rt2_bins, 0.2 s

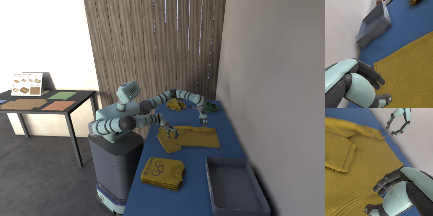R 477 167 60, 0 0 -100, 69 73 0, 28, tips 13 19 104, 18 59 105, 3 60 105. L 592 417 98, 0 1 -100, -87 49 0, 19, tips 13 -24 104, 18 -55 105, 3 -56 105. Base. Camera 1172 -776 848, -58 70 -42, 77 63 -2

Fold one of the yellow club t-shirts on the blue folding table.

0 130 121 126 128 128 155 182 128 129 127 128 127 128 128 128 128 140 123 124 129 128 120 229 129 118 125 128 134 126 128 130 127 128 128 128
